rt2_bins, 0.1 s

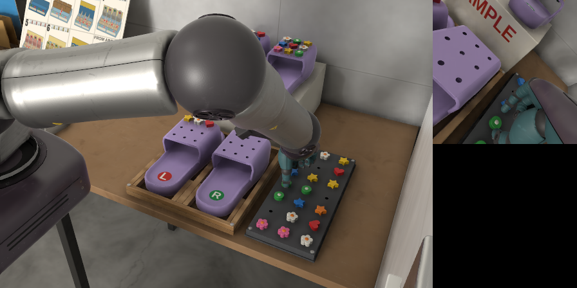R 491 -312 28, 4 1 -100, 98 21 4, 16, tips 15 25 124, 15 69 126, 6 44 74, -10 40 66, -22 39 59. Base. Camera -232 -516 656, 71 37 -59, 46 -89 0

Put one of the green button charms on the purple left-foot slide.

0 128 128 126 128 128 128 212 128 128 128 128 128 128 128 128 128 128 128 128 128 128 128 128 128 128
